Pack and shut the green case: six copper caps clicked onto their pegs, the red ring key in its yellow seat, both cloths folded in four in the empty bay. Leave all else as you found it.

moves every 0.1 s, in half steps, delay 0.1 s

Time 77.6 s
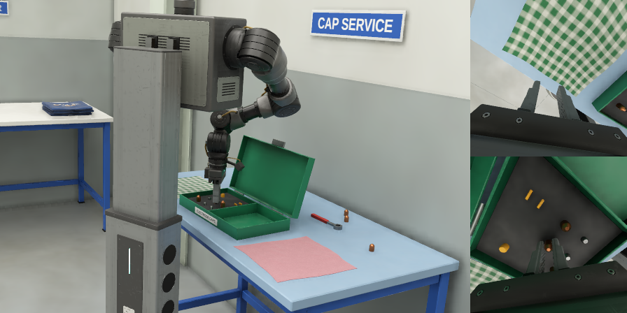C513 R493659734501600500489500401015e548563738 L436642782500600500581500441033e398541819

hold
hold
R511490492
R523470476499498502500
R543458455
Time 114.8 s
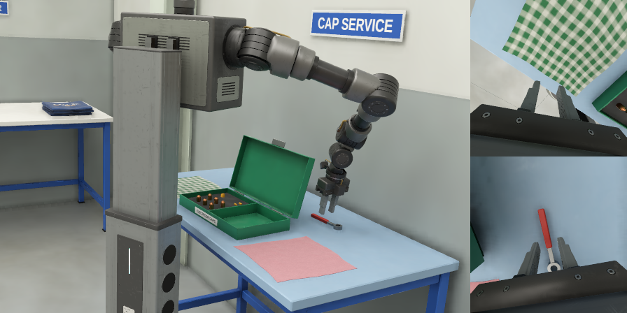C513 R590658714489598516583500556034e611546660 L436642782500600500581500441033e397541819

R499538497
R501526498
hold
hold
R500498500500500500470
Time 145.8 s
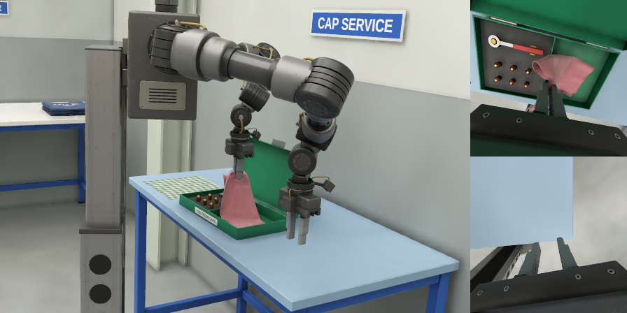C513 R550636590500600500560500420032e552531540 L511630715500600500555500417004e528532766

L500556500e476564512
L512572481e484578492
L528570458
L545566431
L553562419
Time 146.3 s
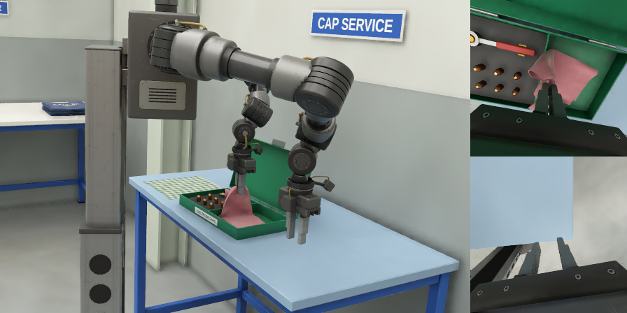C513 R550635590500600500560500420032e552531540 L515644710500600500555500417004e526544764

L553564419
L544566432
L532562451
L521554468498500499514
L511532483
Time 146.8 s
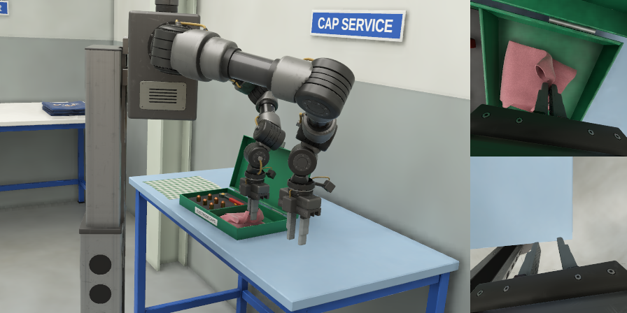C513 R550636590500600500560500420032e552531540 L526660693500600500555500417004e531557746

L505512491
L505502494
L506500492
L510498485
L515496476e515492472
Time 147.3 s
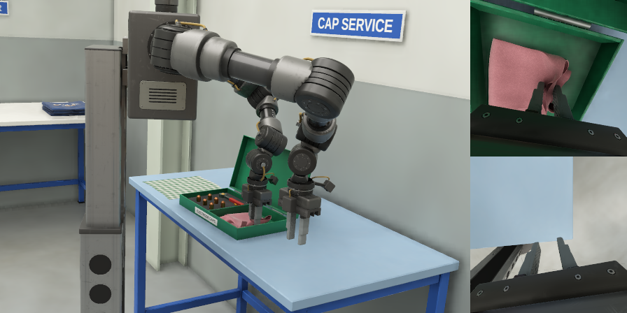C513 R550636590500600500560500420032e552531540 L527663690500600500555500417018e531560742

L518484473e517486471
L516470477
L509456487
L502448496500498500514
L502442501500488500500
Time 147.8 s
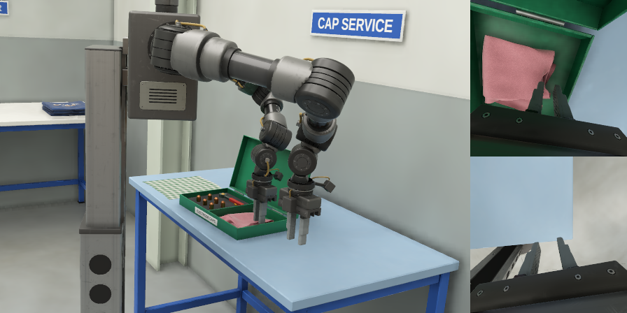C513 R550636590500600500560500420032e552531540 L531657685500600499555500417018e534556738

L504442497500478500500
L518448482502470501500
L532458469502464501500
L536470460502468501500
L531478462500474500500
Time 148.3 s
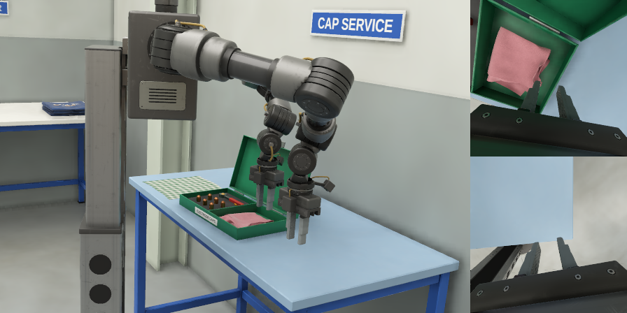C513 R550636590500600500560500420032e552531540 L535644681500600500573500431032e538549736

L520488474
hold
L500500500500500500500
hold
hold
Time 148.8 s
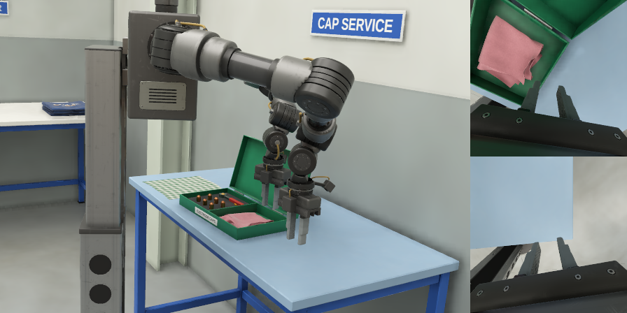C513 R550636590500600500560500420032e552531540 L538642677500600500578500438032e539547732

L492510503500508500468
L482522504500516500500
L470536510500526500500
L466542510500532500500e491522500
L461546509500534500500
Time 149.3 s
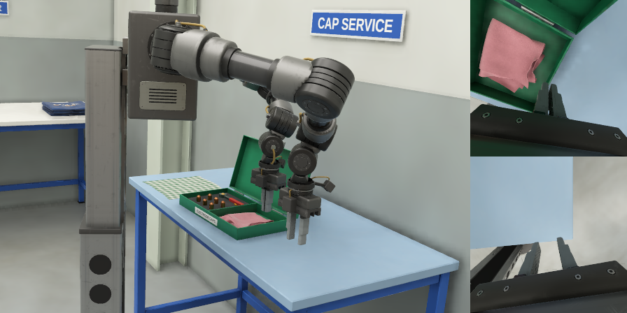C513 R550636590500600500560500420032e552531540 L534647678500600500570500428000e538550732

L464544509500534500500
L470540507500526500500
L479538505500518500500
L487540504498510499500
L491542504
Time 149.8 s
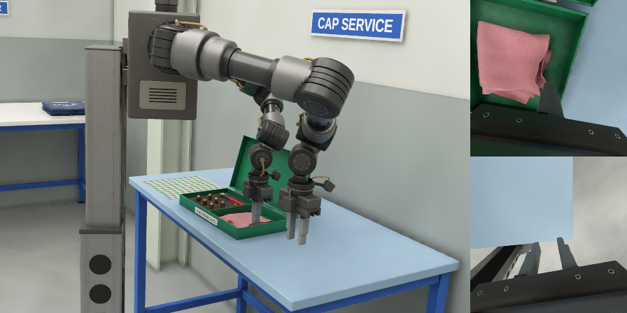C513 R550636590500600500560500420032e552531540 L527658680500600500551500414000e536556732

L495536502
L496528498
L491516495
L484506492
L478504491
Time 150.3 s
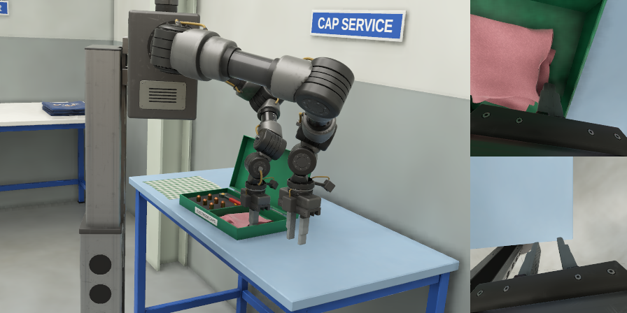C513 R550636590500600500560500420032e552531540 L525664680500600500551500414000e533562732

L476504490
L475504492
L476504490
L478502491
L480494492
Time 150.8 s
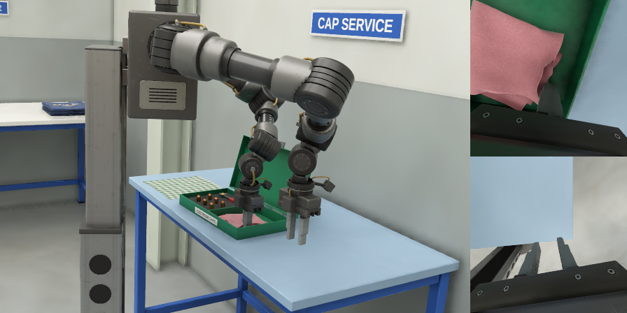C513 R550636590500600500560500420032e552531540 L520664677500600500551500414000e532564730

L489476495e510486489
L502456496500496500500
L517446497500484500500
L529444501502472501500
L536442500502464501500
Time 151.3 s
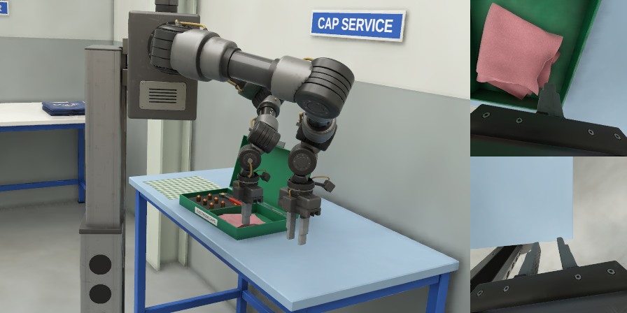C513 R550636590500600500560500420032e552531540 L520656676500600500557499418000e535560729

L540440500500462500532
L546446501500464500500
L550456503500472500500
L558474505500484500500
L560488506500494500500
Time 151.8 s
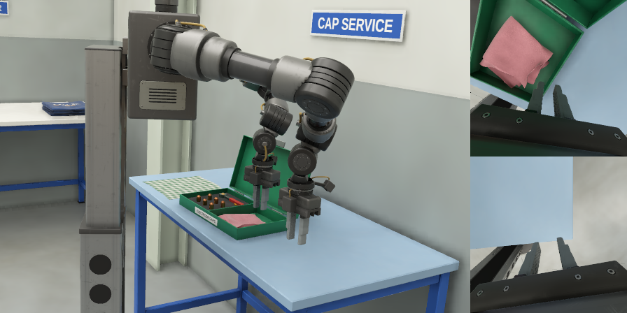C513 R550636590500600500560500420032e552531540 L531643676500600500577500437026e538550731

L540498505
hold
L503500499
hold
hold
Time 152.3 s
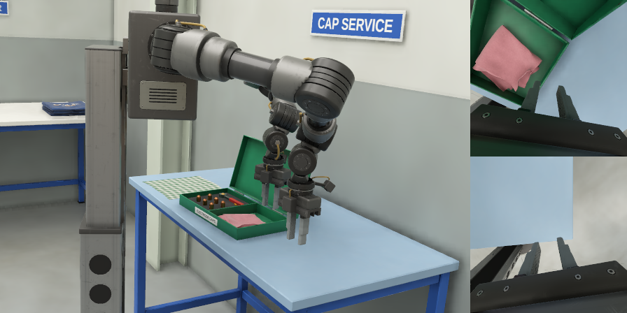C513 R550636590500600500560500420032e552531540 L538642677500600500578500438032e539548732

B500500497
B500500488
B500500476
R499500497 B500500463
R498500495 B500500452
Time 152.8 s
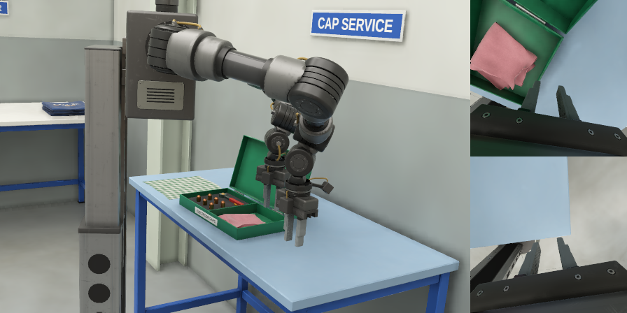C513 R547636585500600500556500417032e548531536 L540642673500600500575500434032e542548729

L500498496 B500500441
B500500434
R498500499 B500500429
L498500499 B500500426
B500500424
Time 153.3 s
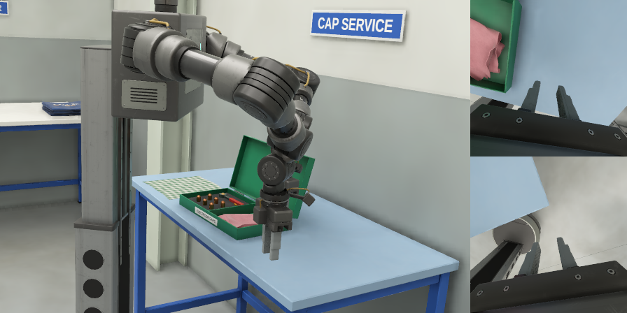C513 R530636562500600500535500406032e521531515 L543642648500600500557500418032e558548704

B501500425
B501500428
B500500433
B500500442
B500500451
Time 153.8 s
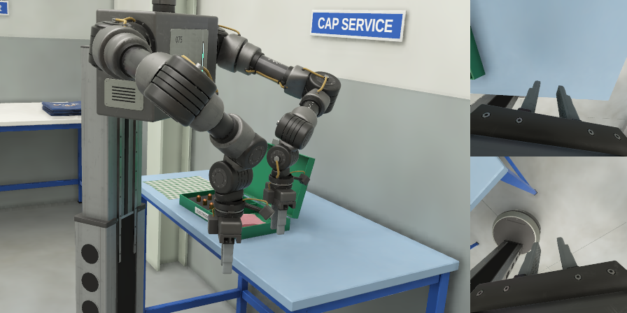C513 R504636541500600500509500400032e482531499 L540642621500600500533500406032e569548670

L501500503 B500500463
L503500504 B500500474
R504500502 B501500486
R505500503 L503500504 B498500497
B491500501
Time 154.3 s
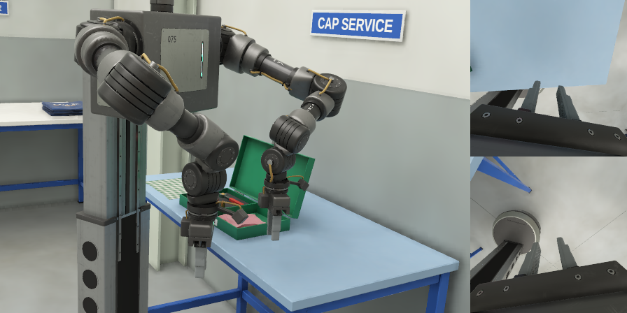C513 R492636535500600500498500400032e463531495 L537642611500600500523500403032e572548654

B482500502
B473500503
B464500504
B457500505
B450500505
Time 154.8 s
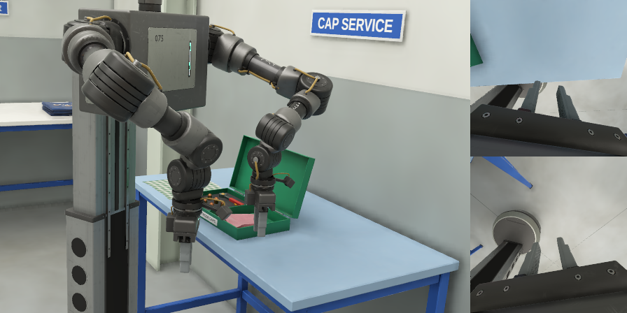C513 R481636543500600500499500400032e453531501 L525642619500600500523500403032e562548660

B445500504
B440500504
B435500504
B432500504
B431500504
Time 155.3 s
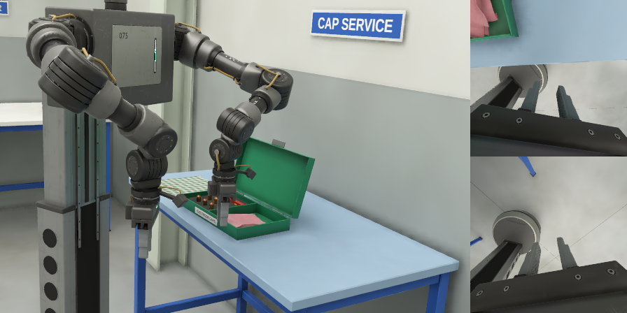C513 R455636559500600500500500400032e429531516 L498642636500600500525500403032e535548677

B431499504
B432499503
B433500502
B436500501
B441500503
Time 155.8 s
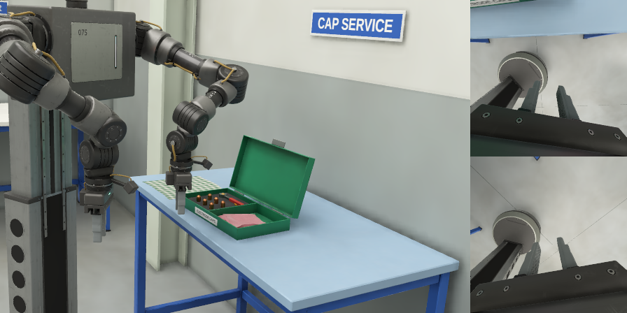C513 R423636578500600500501500400032e398531535 L465642655500600500526500403032e502548697

B446500503
B453500502
B460500502
B468500502
B477500501
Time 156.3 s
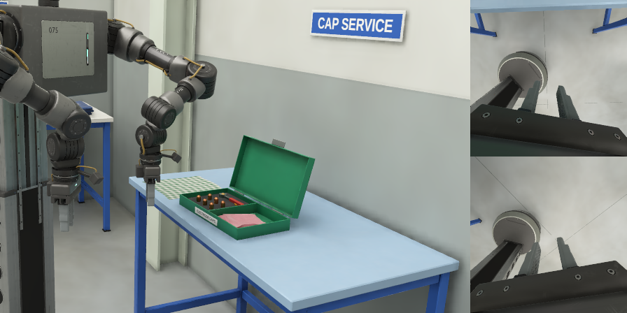C513 R401635591500600500502500400032e374531548 L442642669500600500527500404032e477548711

B485500501
B494500501
B499500508
B501500522
B500500539
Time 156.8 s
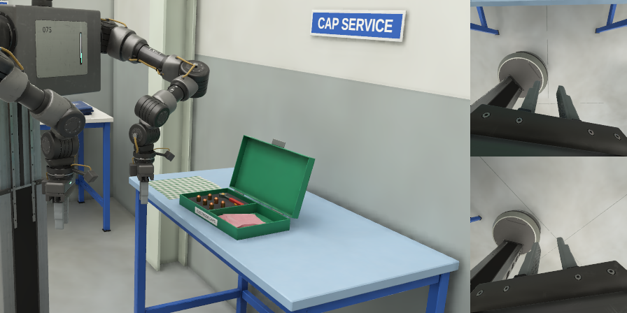C513 R398636595500600500504500400032e370531552 L438642673500600500529500404032e470548717

L500500504 B500500553
B500500562
R502498505 L499500506 B500500566
L501500503 B500500565
B500500560
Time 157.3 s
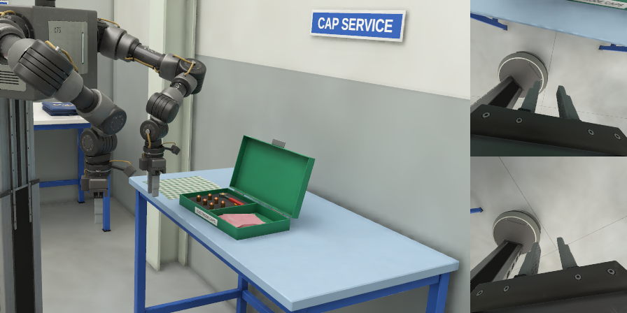C513 R421636610500600500526500403032e400531561 L442642695500600500549500413032e465548742

B500500550
B500500537
R496498498 B500500520
L499500497 B501500509
R498500495 L499500493 B504500510
